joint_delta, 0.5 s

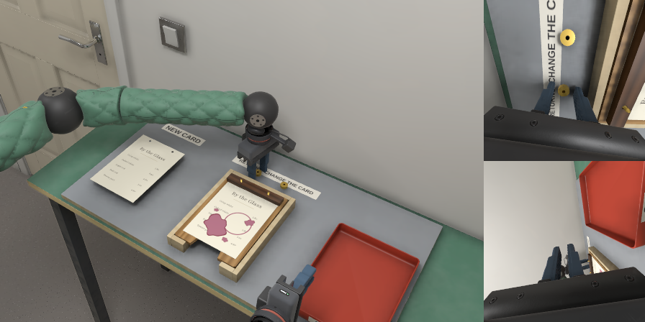R joints 78 75 -79 129 13 -36 -14, 770 -304 181, 93 34 -15, -14 -5 -99, 13. L joints 85 23 -80 70 83 -95 146, 961 86 30, 0 0 -100, -99 -17 0, 34. Torso joints 573. Base. Camera 331 -679 1026, 43 57 -69, 80 -60 0

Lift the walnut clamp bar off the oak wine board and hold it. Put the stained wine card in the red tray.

R489487505512481477514500 L509498506498504487500503 B500500500
